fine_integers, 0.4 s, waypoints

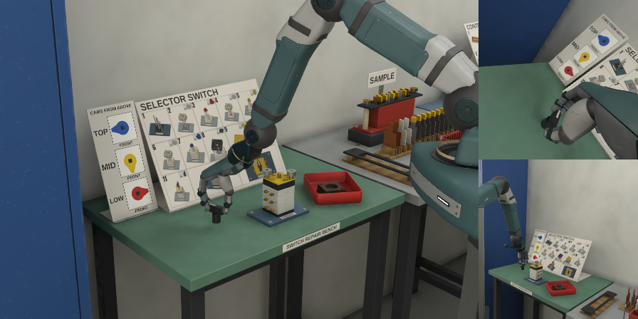R 499 -370 62, 0 1 -100, 74 -67 0, 33, tips 14 21 125, 24 67 126, 6 70 126. Base. Camera 698 1120 757, -16 -92 -36, -99 17 0
49873,-37038,6225,-28650,-12742,-35,3280,1439,2073,12454,2403,6702,12556,569,7004,12552,0,0,0

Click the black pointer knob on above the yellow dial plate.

47308,-37948,11324,-28885,-12227,-11,1818,1554,3275,12255,2301,6126,12430,569,6304,12352,-2,0,-3
